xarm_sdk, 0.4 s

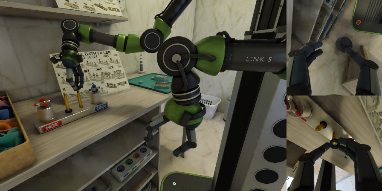R 612 18 139, -1 -1 -100, 26 -96 1, 19, tips 0 -18 145, 12 18 146, -12 18 146. L 209 221 52, 38 0 -93, -93 0 -38, 60, tips 0 39 145, 12 -38 146, -12 -38 146. Base. Camera 193 521 314, 21 -91 -36, -98 -22 -2
right.set_servo_cartesian([612.0, 18.3, 139.4, 179.6, 0.5, 15.3])
right.set_gripper_position(131)
right.move_thumb(0.0, -18.4, 144.7)
right.move_index(11.5, 18.4, 145.9)
right.move_middle(-11.5, 17.7, 146.1)
left.set_servo_cartesian([209.5, 221.0, 52.0, -158.0, -0.2, -90.2])
left.set_gripper_position(402)
left.move_thumb(0.0, 38.9, 145.2)
left.move_index(11.5, -37.8, 146.5)
left.move_middle(-11.5, -37.8, 146.5)
base.move(0.0, 0.0, 0.0)

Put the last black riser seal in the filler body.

right.set_servo_cartesian([611.9, 18.5, 126.5, 179.5, 0.5, 15.3])
right.set_gripper_position(31)
right.move_thumb(0.0, -12.4, 142.7)
right.move_index(11.5, 13.5, 144.4)
right.move_middle(-11.5, 11.8, 144.1)
left.set_servo_cartesian([209.6, 221.0, 52.0, -158.0, -0.1, -90.2])
left.set_gripper_position(408)
left.move_thumb(0.0, 39.3, 145.1)
left.move_index(11.5, -38.6, 146.5)
left.move_middle(-11.5, -38.6, 146.5)
